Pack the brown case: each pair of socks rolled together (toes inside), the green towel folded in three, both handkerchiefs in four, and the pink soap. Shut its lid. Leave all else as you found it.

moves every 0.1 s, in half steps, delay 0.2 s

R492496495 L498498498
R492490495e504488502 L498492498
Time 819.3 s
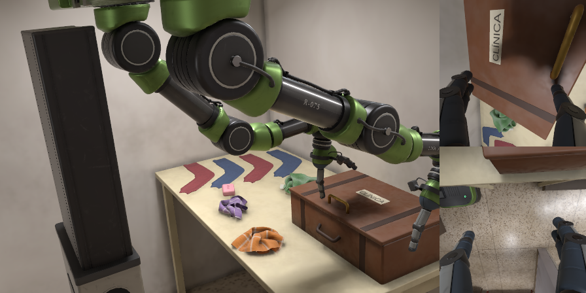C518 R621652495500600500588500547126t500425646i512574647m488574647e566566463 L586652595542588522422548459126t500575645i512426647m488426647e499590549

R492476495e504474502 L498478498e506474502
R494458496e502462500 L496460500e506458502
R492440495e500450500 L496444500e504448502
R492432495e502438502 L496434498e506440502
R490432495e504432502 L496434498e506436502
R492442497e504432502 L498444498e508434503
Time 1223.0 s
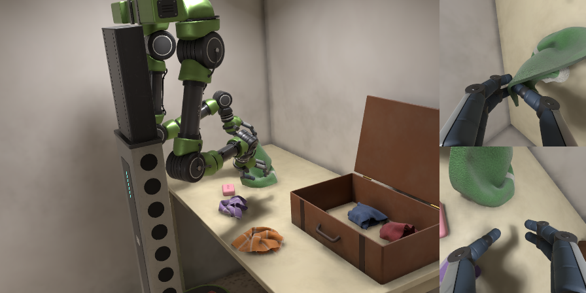C518 R525677685549571551587459474040t500471646i512528647m488528647e460624584 L525650737577563510438578492000t500506645i512491647m488494647e417628705

R492478523535528517500 L522424502504500480500
R492476523535528517500 L524424500504500480500
R490478523535528517500 L524424500504500480500
R490478523537530517500 L524424500502500480500
R490478523537530517500 L522424500502500480500
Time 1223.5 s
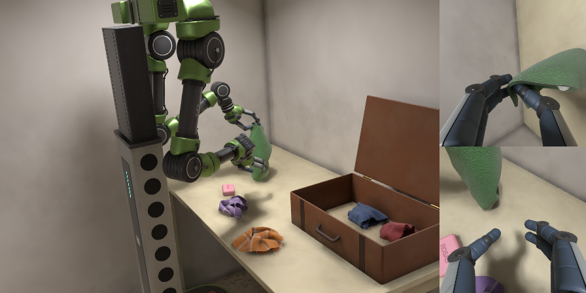C518 R523673690551564557583480448040t500471646i512528647m488528647e458622581 L531634738585551511449586494000t500506645i512491647m488494647e420629706

R492478521535528515500 L522428500502500480500
R495484516523520510500 L514448499
R495492508514512505500
R498496504506504502500
hold
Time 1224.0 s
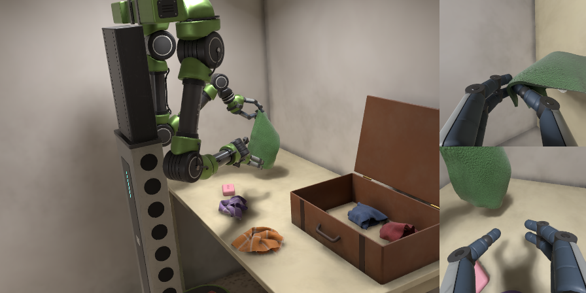C518 R522669694555558560574499433040t500471646i512528647m488528647e459621577 L535622738590542511459591495000t500506645i512491647m488494647e423629707

hold
hold
hold
hold
hold
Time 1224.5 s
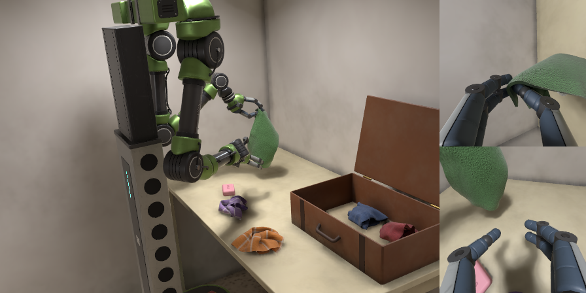C518 R522669694555557560574500432040t500471646i512528647m488528647e460621576 L535622738590541511459591495000t500506645i512491647m488494647e424629707

hold
hold
hold
hold
hold
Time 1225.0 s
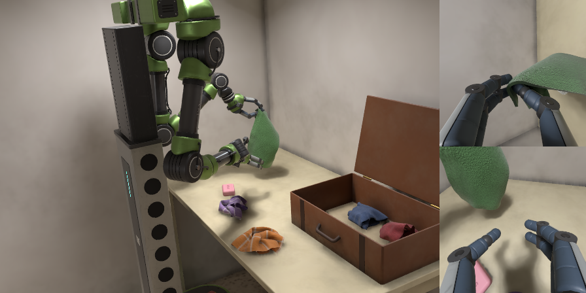C518 R522669694555557561574500432040t500471646i512528647m488528647e460621576 L535622738590541511459591495000t500506645i512491647m488494647e424629707

hold
hold
hold
hold
hold
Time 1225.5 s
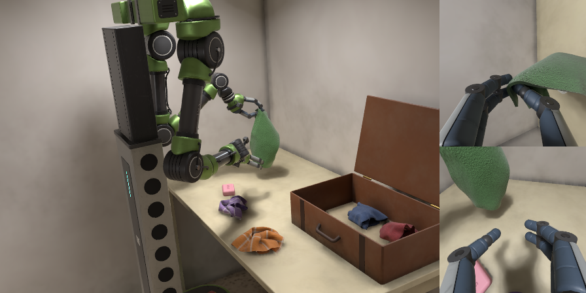C518 R522669694555557561574500432040t500471646i512528647m488528647e460621577 L535622738590541511459591495000t500506645i512491647m488494647e424629707

hold
hold
hold
hold
hold
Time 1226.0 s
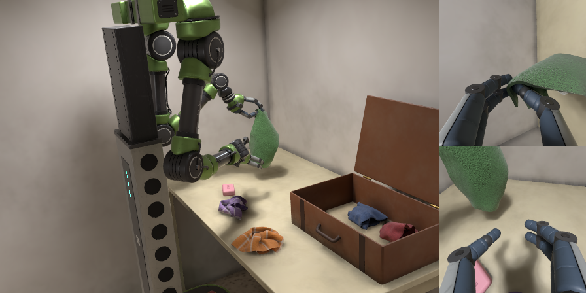C518 R522669694555557561574500432040t500471646i512528647m488528647e460621576 L535622738590541511459591495000t500506645i512491647m488494647e424629707

hold
hold
hold
hold
hold
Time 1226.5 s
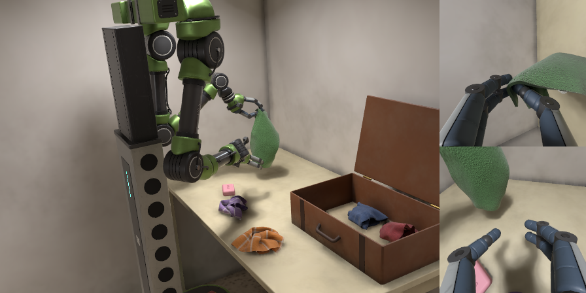C518 R522669694555557561574500432040t500471646i512528647m488528647e460621576 L535622738590541511459591495000t500506645i512491647m488494647e424629707

hold
hold
hold
hold
hold
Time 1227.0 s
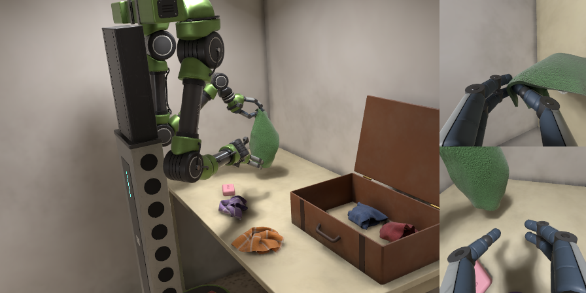C518 R522669694555557561574500432040t500471646i512528647m488528647e460621576 L535622738590541511459591495000t500506645i512491647m488494647e424629707

hold
hold
hold
hold
hold
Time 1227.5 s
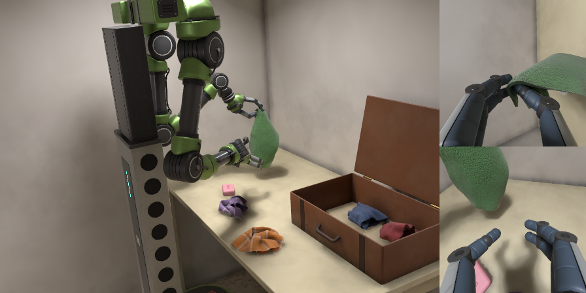C518 R522669694555557561574500432040t500471646i512528647m488528647e460621576 L535622738590541511459591495000t500506645i512491647m488494647e424629707

hold
hold
hold
hold
hold
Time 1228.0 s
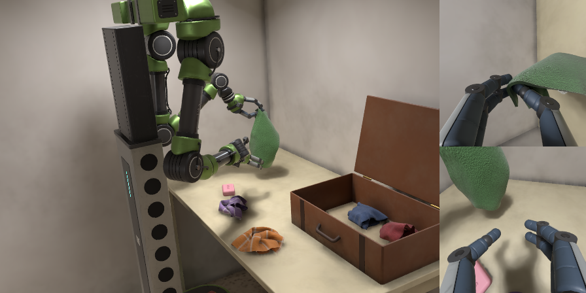C518 R522669694555557561574500432040t500471646i512528647m488528647e460621576 L535622738590541511459591495000t500506645i512491647m488494647e424629707

hold
hold
hold
hold
hold
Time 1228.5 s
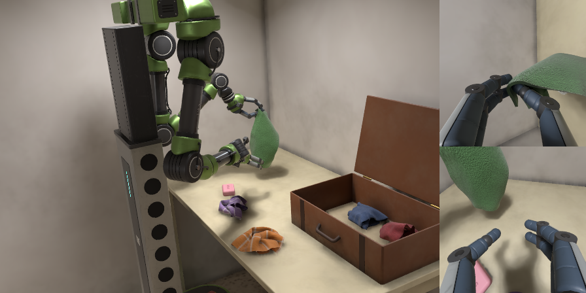C518 R522669694555557561574500432040t500471646i512528647m488528647e460621576 L535622738590541511459591495000t500506645i512491647m488494647e424629707

hold
hold
L500498500498498500500
L504498498490490499500
L508498497478480498500
L510500495470474498500
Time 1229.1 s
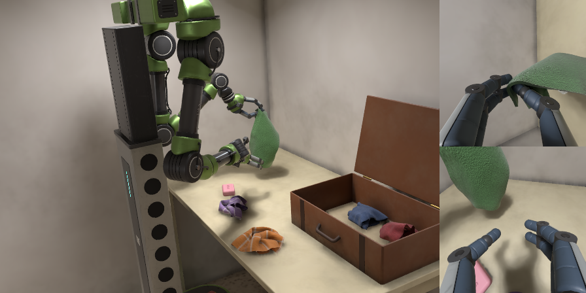C518 R522669694555557561574500432040t500471646i512528647m488528647e460621576 L535622738590541511459591495000t500506645i512491647m488494647e424629707

L513498493466470499500
L513498493466470499500
L513498493464468499500
L513498493464468499500
L513498493464468499500
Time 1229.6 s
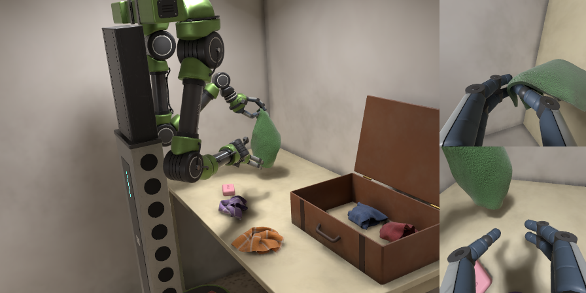C518 R522669694555557560574500432040t500471646i512528647m488528647e460621576 L537621737588544520464588468000t500506645i512491647m488494647e427630709

L513498493464470499500
L513498493464470499500
L512498495466468499500
L512498495466468499500
L512498495466468499500
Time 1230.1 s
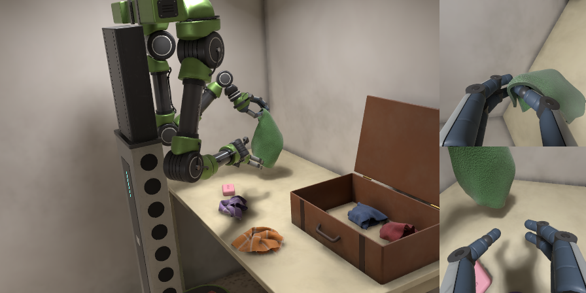C518 R522669694555557560574500432040t500471646i512528647m488528647e460621576 L540622736583549527475576440000t500506645i512491647m488494647e431630710

L513498493464470499500
L513498493464468497500
L512498495464468497500
L512498495464468499500
L512496495464470499500
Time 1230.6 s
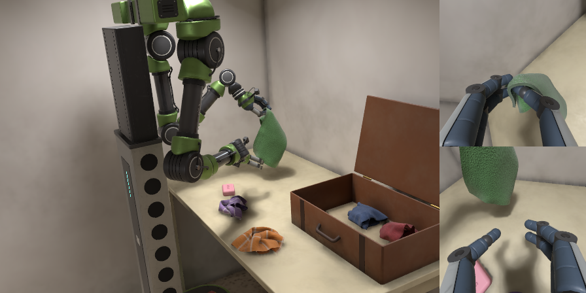C518 R522669694555557560574500432040t500471646i512528647m488528647e460621576 L543622735576556532491559419000t500505645i512492647m488495647e435630711

L513496493464470499500
L513498493464468499500
L512498495466468499500
L512498495466468499500
L512496495466468497500
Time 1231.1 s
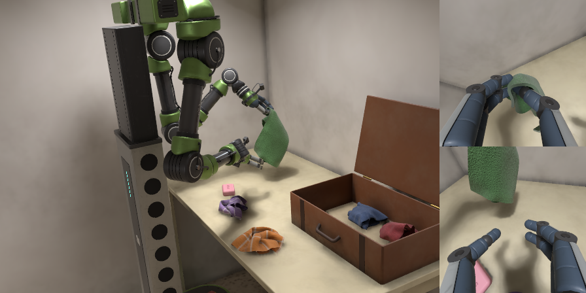C518 R522669694555557560574500432040t500471646i512528647m488528647e460621576 L546621734569564534511536408000t500505645i512492647m488495647e438630712

L512496495466470497500
L508498497476478498500
L504498498486488499500
hold
hold
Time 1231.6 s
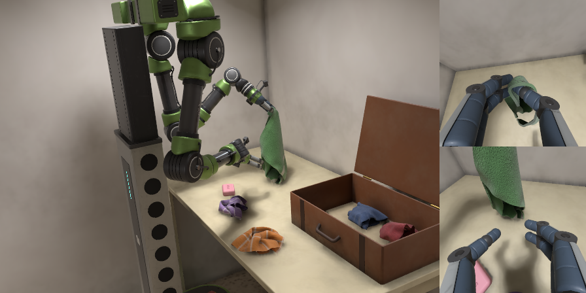C518 R522669694555557560574500432040t500471646i512528647m488528647e460621576 L548621734563570533530516406000t500505645i512492647m488495647e440630713

hold
hold
hold
L496500500
hold
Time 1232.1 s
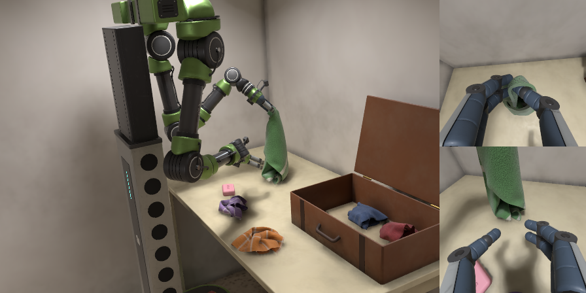C518 R522669694555557561574500432040t500471646i512528647m488528647e460621576 L549621734563570532531515406000t500505645i512492647m488495647e440630713

hold
hold
hold
L498498500
hold
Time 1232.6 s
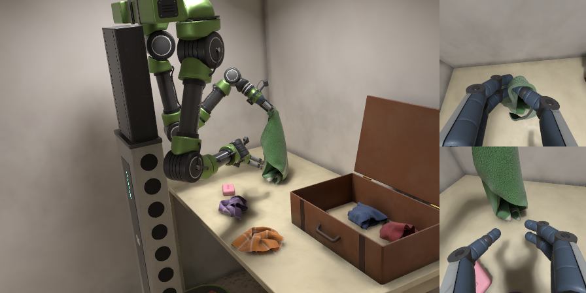C518 R522669694555557561574500432040t500471646i512528647m488528647e460621577 L548621734563570532531515406000t500505645i512492647m488495647e440630713

hold
hold
hold
hold
hold
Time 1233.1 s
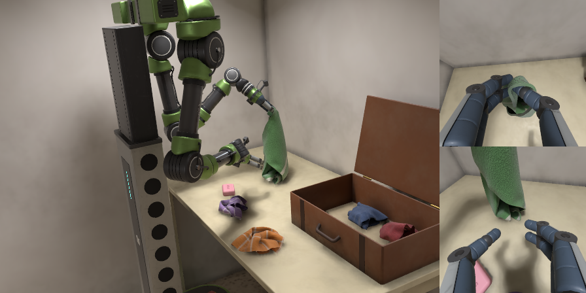C518 R522669694555557561574500432040t500471646i512528647m488528647e460621576 L548621734563570532531515406000t500505645i512492647m488495647e440630713

hold
hold
hold
hold
hold
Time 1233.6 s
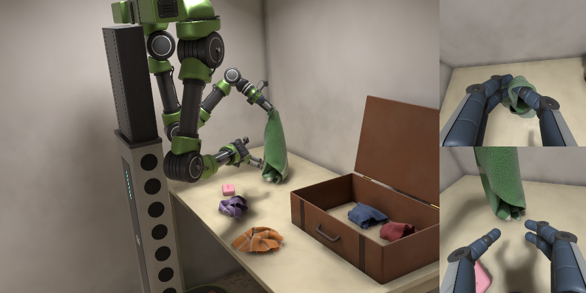C518 R522669694555557561574500432040t500471646i512528647m488528647e460621577 L548621734563570532531515406000t500505645i512492647m488495647e440630713

hold
hold
hold
hold
hold
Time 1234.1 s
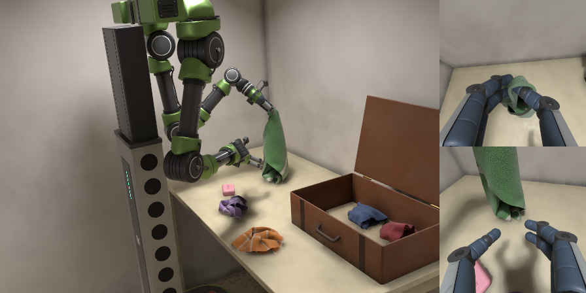C518 R522669694555557561574500432040t500471646i512528647m488528647e460621576 L548621734563570532531515406000t500505645i512492647m488495647e440630713

hold
hold
hold
hold
hold
hold
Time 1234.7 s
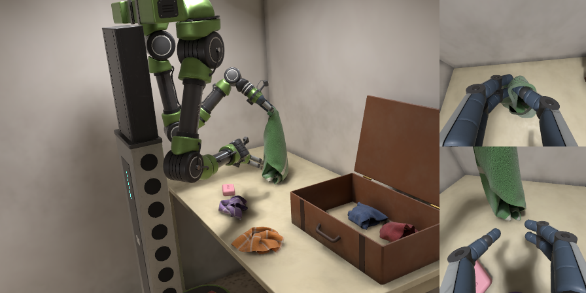C518 R522669694555557561574500432040t500471646i512528647m488528647e460621577 L548621734563570532531515406000t500505645i512492647m488495647e440630713

hold
hold
hold
hold
hold
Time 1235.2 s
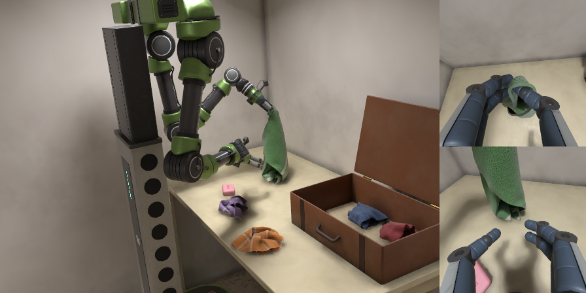C518 R522669694555557561574500432040t500471646i512528647m488528647e460621577 L548621734563570532531515406000t500505645i512492647m488495647e440630713

hold
hold
hold
hold
R500494504502502498500 L500492502520516502500
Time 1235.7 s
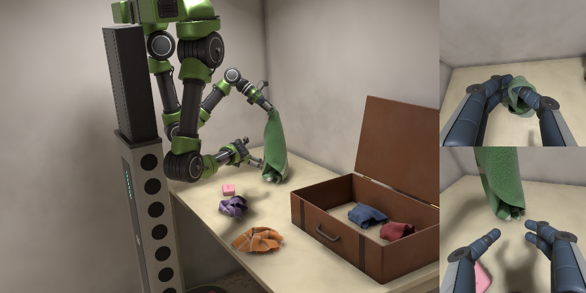C518 R522669694555557561574500432040t500471646i512528647m488528647e460621576 L548621734563570532531515406000t500505645i512492647m488495647e440630713

R503490508504502496500 L504486504540532501500
R505486512504502494500 L507480507556544501500
R507484513505502492500 L509478507562548501500
R505482512507502493500 L509478507564546503500
R505482512507502493500 L509478507568544504500
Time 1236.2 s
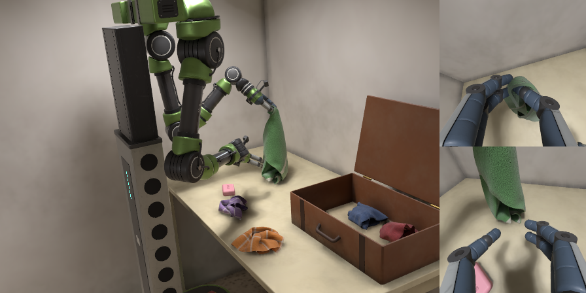C518 R523667696557555561573500431040t500471646i512528647m488528647e461621577 L550619735570562536512539409000t500505645i512492647m488495647e442630713

R505482512506502495500 L509478507570540506500
R507484515506502495500 L509478507570538506500
R507484515506502495500 L509478507572536506500
R507484515507504493500 L509478507574534506500
R505484514507504493500 L507478509576532508500
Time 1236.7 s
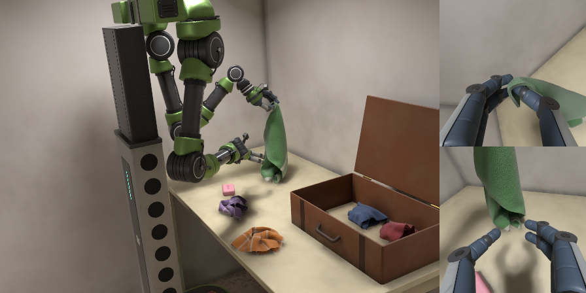C518 R525664699560550562572500430040t500471646i512528647m488528647e462622577 L552615736578548540489574434000t500505645i512492647m488495647e444629713

R505482512507502493500 L507478507576528508500
R507482513506502495500 L507478507575526510500
R507482513506502495500 L509478507573524514500
R507484515506502495500 L509476509571522520500
R505484514505502492500 L511476509568520526500
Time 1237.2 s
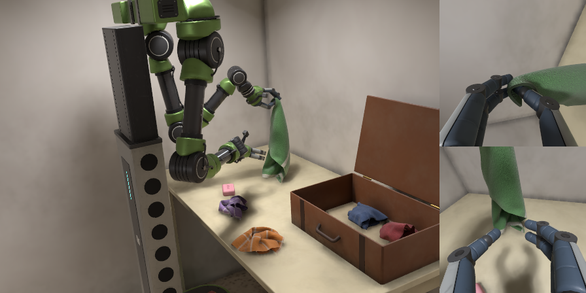C518 R527660702564544563570500429040t500471646i512528647m488528647e464622578 L555610739585529544473596489000t500505645i512492647m488495647e444629712

R505484514505502492500 L511474509568520530500
R505484512507504493500 L511476507565518534500
R507484513506504495500 L509476507565518534500
R507482513506502495500 L509474507565518534500
R507482515506502495500 L509476509565520534500
